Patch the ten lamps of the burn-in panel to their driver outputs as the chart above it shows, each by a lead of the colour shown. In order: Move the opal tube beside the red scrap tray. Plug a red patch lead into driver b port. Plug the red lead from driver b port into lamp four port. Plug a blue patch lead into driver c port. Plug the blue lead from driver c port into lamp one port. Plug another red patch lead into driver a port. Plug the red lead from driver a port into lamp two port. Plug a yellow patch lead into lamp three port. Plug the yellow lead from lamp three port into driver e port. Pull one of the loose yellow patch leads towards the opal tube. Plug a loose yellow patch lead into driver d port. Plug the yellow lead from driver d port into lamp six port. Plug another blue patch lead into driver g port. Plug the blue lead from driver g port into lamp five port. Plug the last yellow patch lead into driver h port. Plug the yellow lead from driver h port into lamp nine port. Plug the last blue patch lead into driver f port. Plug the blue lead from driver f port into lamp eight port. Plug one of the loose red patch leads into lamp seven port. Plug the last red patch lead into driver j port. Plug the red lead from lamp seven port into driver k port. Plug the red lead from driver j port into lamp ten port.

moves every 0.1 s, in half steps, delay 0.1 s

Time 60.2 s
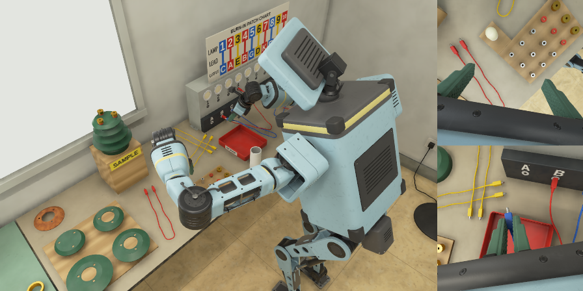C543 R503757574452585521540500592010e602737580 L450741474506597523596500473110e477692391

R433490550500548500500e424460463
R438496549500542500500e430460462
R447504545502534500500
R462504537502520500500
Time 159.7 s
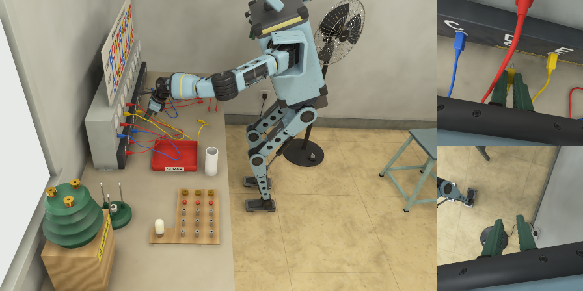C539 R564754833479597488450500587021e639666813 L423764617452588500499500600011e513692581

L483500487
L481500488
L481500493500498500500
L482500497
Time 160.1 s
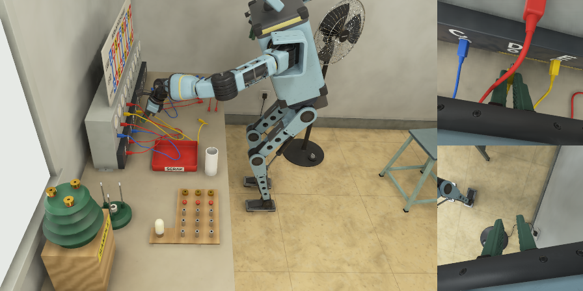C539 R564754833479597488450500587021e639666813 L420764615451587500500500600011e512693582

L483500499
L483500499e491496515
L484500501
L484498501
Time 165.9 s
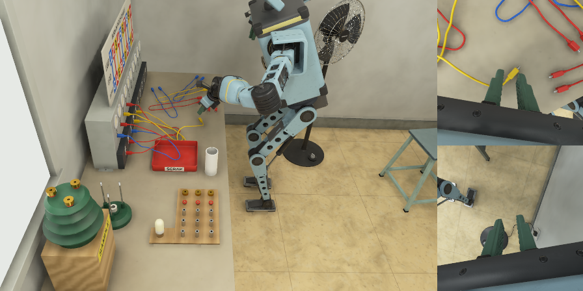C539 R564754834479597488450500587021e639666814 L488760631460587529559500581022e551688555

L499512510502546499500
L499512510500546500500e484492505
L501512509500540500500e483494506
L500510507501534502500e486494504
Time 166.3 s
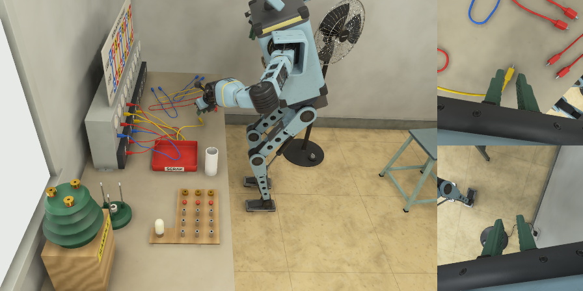C539 R564754833479597488450500587021e639666814 L488762633471587540580500560022e549687555

L501510506500526500500e485502507
L499506506500518500500e489502505
hold
hold
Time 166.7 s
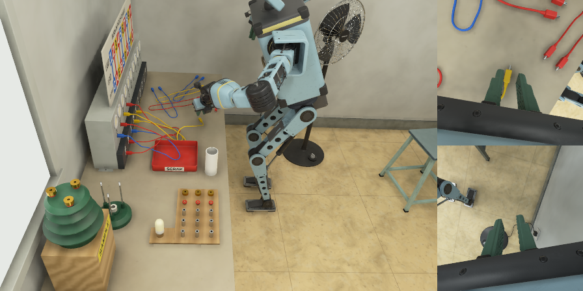C539 R564754834479597488450500587021e639666814 L488764635479587546591500542022e546687556

hold
L500516500500502500500
L501532502
L501538502500502500500
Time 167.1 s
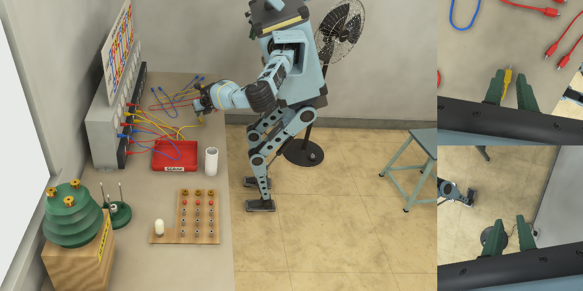C539 R564754834479597488450500587021e639666814 L488767635480587546591500541022e545687557

L501534502
L500526500
L500516500
hold
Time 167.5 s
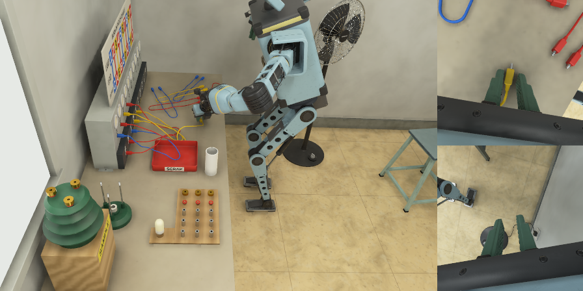C539 R564754833479597488450500587021e639666814 L488773635480587546591500540022e543690558

hold
L500500500
hold
L500500500500500500478
hold
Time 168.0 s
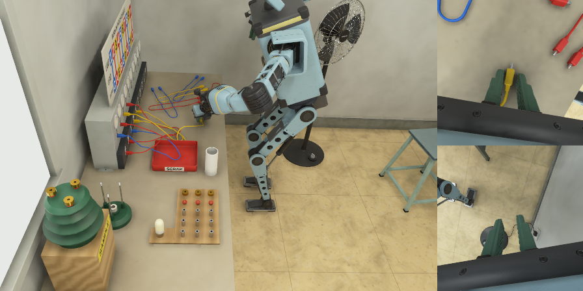C539 R564754834479597488450500587021e639666814 L488774635480587546591500540022e543690558

hold
hold
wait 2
L497474499500498500500
L488446500500492500500
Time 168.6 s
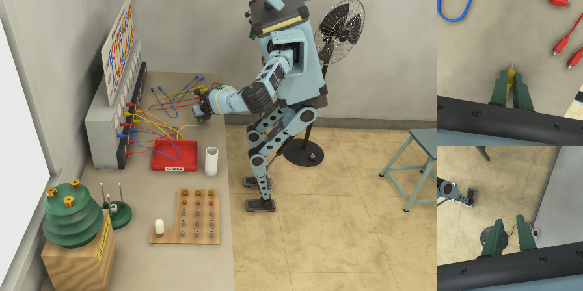C539 R564754834479597488450500587021e639666814 L488774635480587546591500540011e543690558

L461426505498480501500
L432420507498468501500e476470508
L409434509500460500500
L396454511499456498500
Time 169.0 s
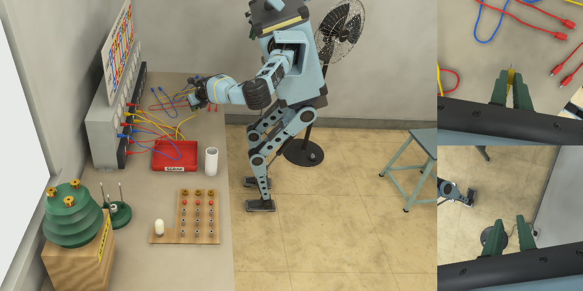C539 R564754834479597488450500587021e639666814 L477757636471587541582500557011e542686558

L391466511497454499500
L393468510498452501500
L395470509499452503500e437486546
L395470509498452501500e435484555
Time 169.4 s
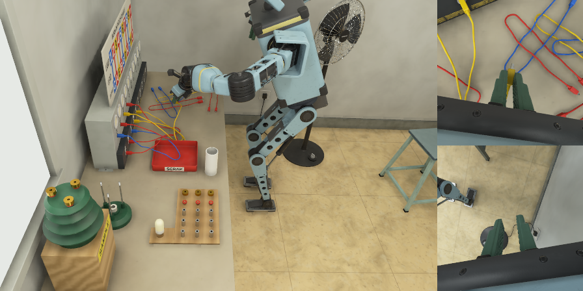C539 R564754834479597488450500587021e639666814 L454749638460587528558500582011e528683566

L397470512498452501500e435486562
L401468522498452501500e434488572
L423470546498454501500e435490581
L444470570498458501500e437488591
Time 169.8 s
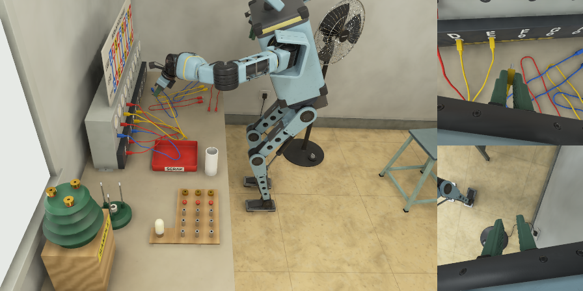C539 R564754833480597488450500587021e639666813 L432742642453587512525500597011e513680580

L452486570498466501500e446492590
L451500554500474500500
L455508530500484500500
L464508511
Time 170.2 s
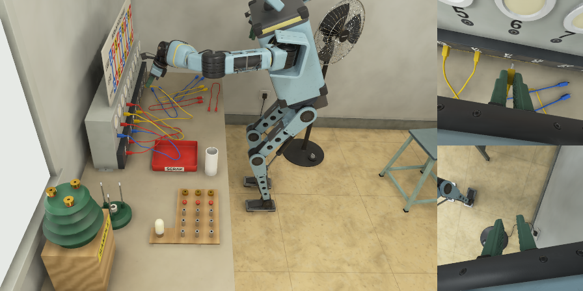C539 R564754834480597488450500587021e639666813 L421740655452588500501500600011e501679599

L481506500501498502500
hold
hold
L500500500
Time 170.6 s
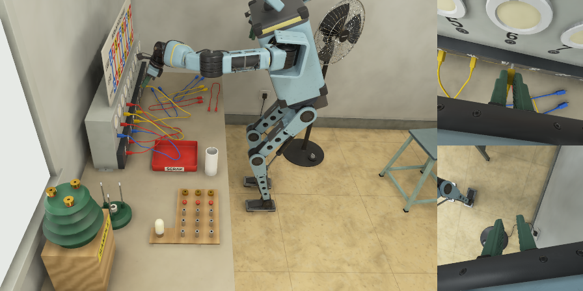C539 R564754833479597488450500587021e639666813 L417741655451587500499500600011e499681604

L497500499
L489500493
L478500488499498503500
L474500488499496503500
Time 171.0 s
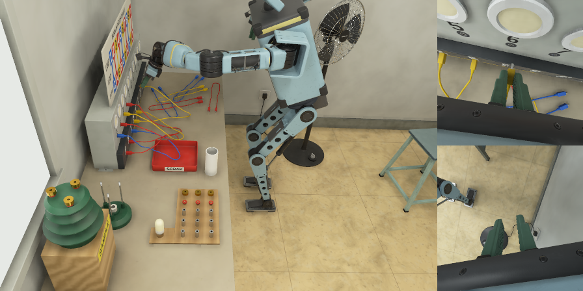C539 R564754834479597488450500587021e639666813 L415741654451587499499500600011e499681604

L474500493
L479500497
L483500499
L484500501501500502500
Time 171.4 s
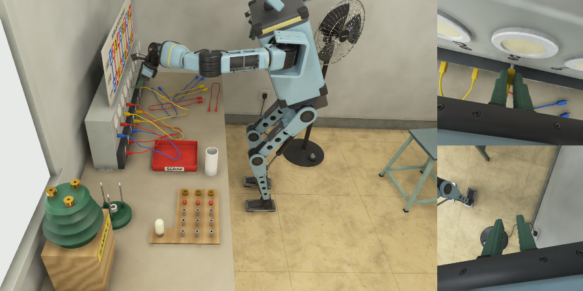C539 R564754834479597488450500587021e639666813 L410741652450587498497500600011e497682607

L485500502
L484500501
L482500502
L482500502
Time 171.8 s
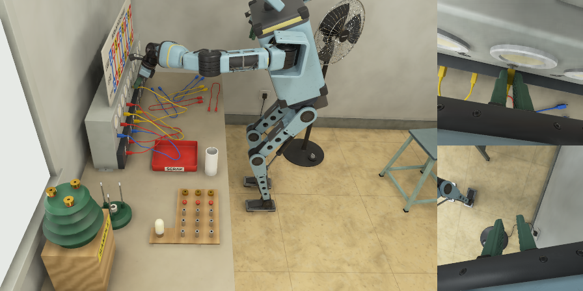C539 R564754833479597488450500587021e639666813 L408741652450587498497500600011e497683609

L480500503
hold
L488500503
hold
hold
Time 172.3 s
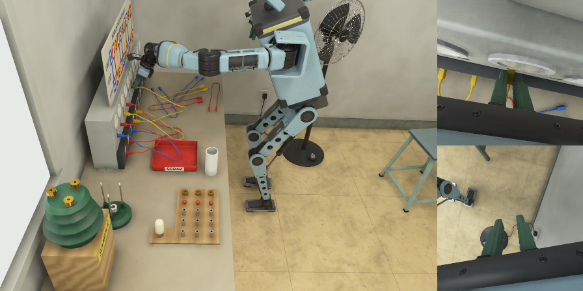C539 R564754833479597488450500587021e639666813 L406741652451587498497500600011e496683611

hold
L497500502e503492493
L507500503
L508500502
hold
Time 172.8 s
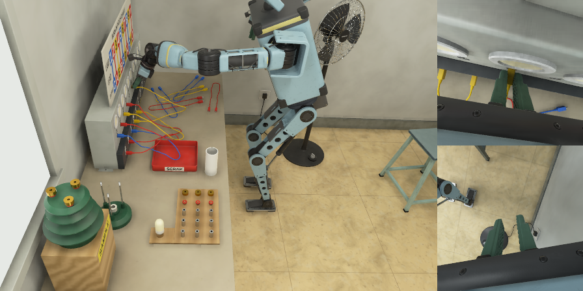C539 R564754833479597488450500587021e639666813 L406741652449586498497500600011e496682610

hold
hold
L502498499500500500500
hold
hold
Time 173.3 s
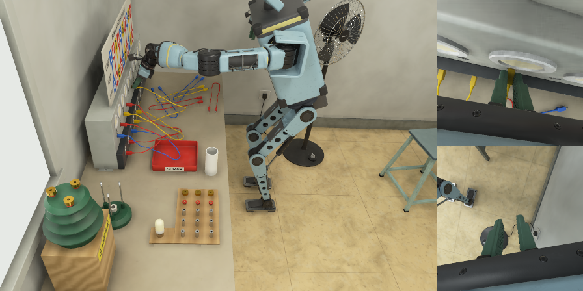C539 R564754834479597488450500587021e639666813 L406741652449586499497500600011e497682609

hold
L500500500500500500500
hold
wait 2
L502500499500500500515
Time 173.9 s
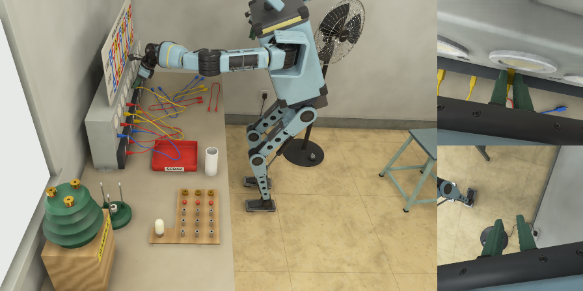C539 R564754834479597488450500587021e639666813 L406741652449586499497500600011e497683610

L500500500500500500511
hold
L500500500
hold
L514490500499500498500
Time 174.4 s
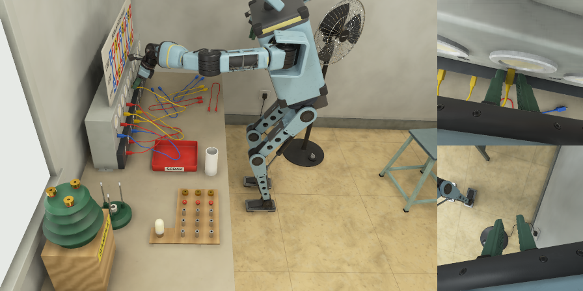C539 R564754834479597488450500587021e639666813 L406741652449586499497500600022e497683609

L537472503
L558462514499508498500
L571466531501520497500
L562488554501534497500e512486474
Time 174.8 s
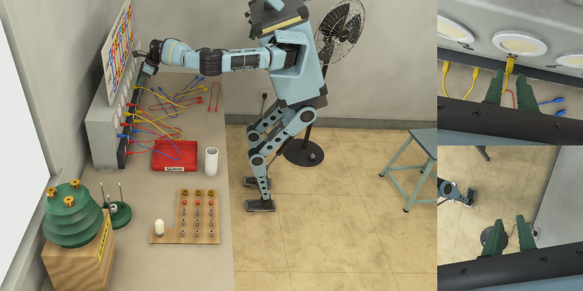C539 R564754834479597488450500587021e639666813 L414736654449586500500500600022e499679604

L542520575502544499500e498504504
L527542589502548499500
L522548588501550497500
L520546584501552497500
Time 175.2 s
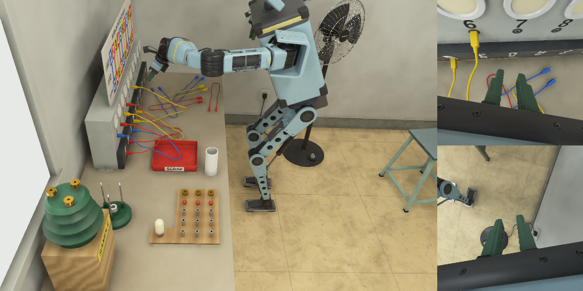C539 R564754834479597488450500587021e639666813 L424739669452587515530500595022e499680603

L520546582502552499500
L521548583502552499500e490532544
L522550585500550500500e489534551
L521552579501544502500e490538556
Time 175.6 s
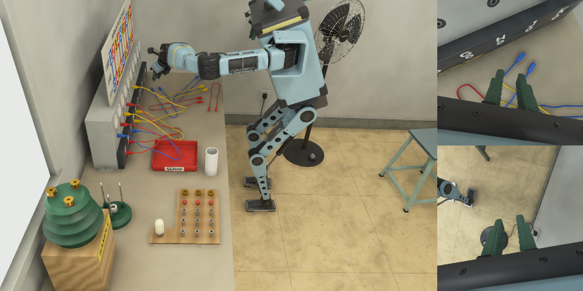C539 R564754833479597488450500587021e639666814 L428749687463587532565499576022e496687612

L518554567502536499500
L511544548500524500500
L507538526
L504524510501504502500
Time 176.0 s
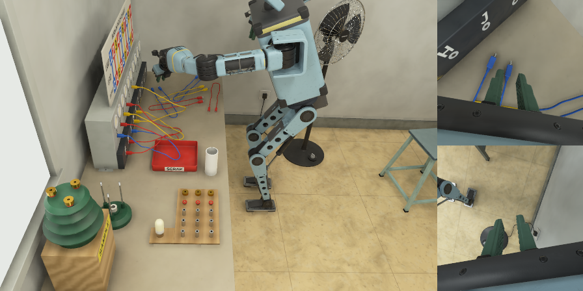C539 R564754834479597488450500587021e639666814 L431761702473587541583499556022e495696623

hold
hold
L498498501
hold
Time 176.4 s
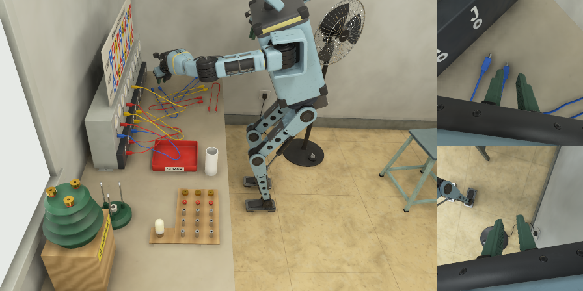C539 R564754833479597488450500587021e639666814 L432764703473587542584499555022e495698624

hold
hold
L502500499
hold
L502500499
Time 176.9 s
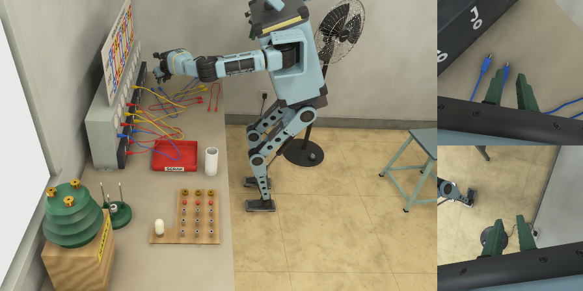C539 R564754834479597488450500587021e639666814 L432764703473587542584499555022e495698624

hold
L500500500
hold
L498504501
L492518503
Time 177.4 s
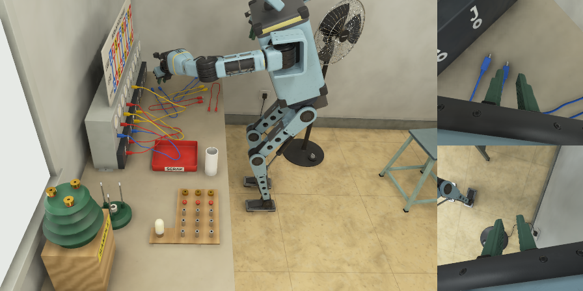C539 R564754834479597488450500587021e639666814 L432764703473587542584499555022e495698624

L486532504
L489538505
L492534503501500502500
L498526501
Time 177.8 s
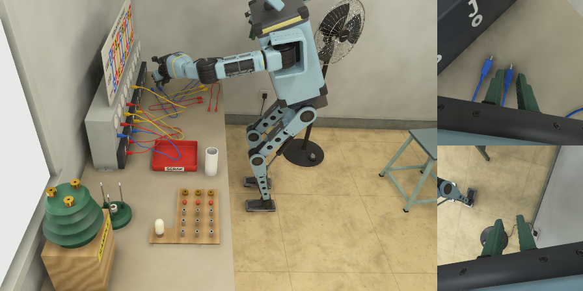C539 R564754834479597488450500587021e639666814 L429771704473587542584499555022e496702628

L500516500
L500508500
L500504500
hold
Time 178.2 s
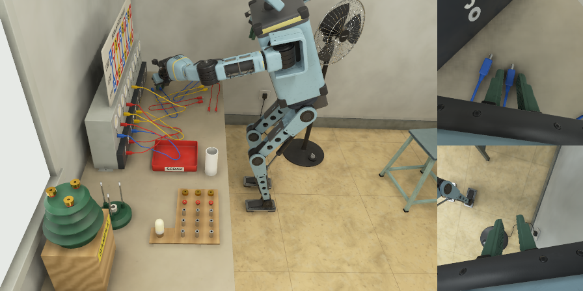C539 R564754834479597488450500587021e639666814 L429774704473587542584500555022e496704629

hold
L500500500500500500478
hold
hold
hold
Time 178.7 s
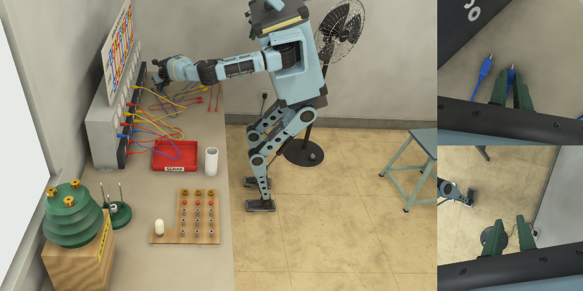C539 R564754834479597488450500587021e639666814 L429774704473587542584500555011e496705629

hold
hold
L500474500500496500500
L499446498500492500500e490460485
L498420497498480501500
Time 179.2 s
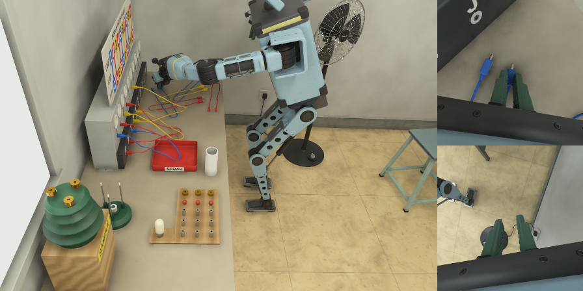C539 R564754834479597488450500587021e639666814 L429772704472587542583500556011e496703628

L499404494498466501500
L503402479499458498500
L513416464499454498500
L524446440500452500500e505446447
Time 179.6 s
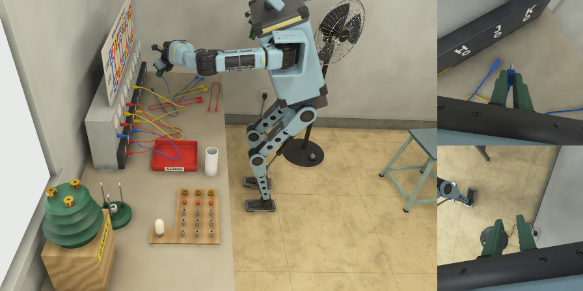C539 R564754834479597488450500587021e639666814 L430750701462587532565500576011e494689623

L532478423500452500500
L531508413500452500500
L520530415500452500500
L491554428500454500500
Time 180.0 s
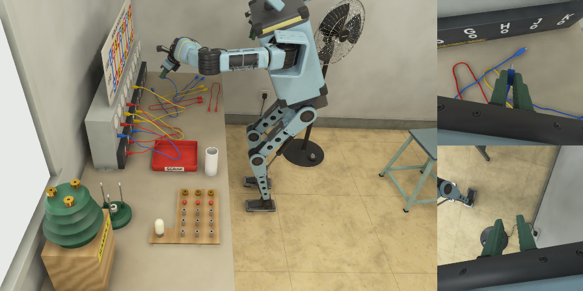C539 R564754833479597488450500587021e639666814 L436746684452586517534500594011e497682610

L463566448500456500500e497532514
L447564472499464498500
L443550488498472501500
L456536497498484501500
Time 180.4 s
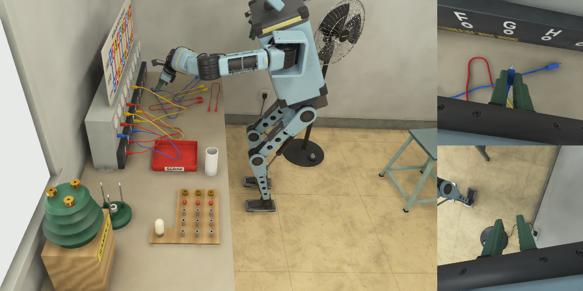C539 R564754834479597488450500587021e639666814 L428760674451587502504500600011e497688611

L469524500501494502500
L484512501
L496504500500500500500
hold
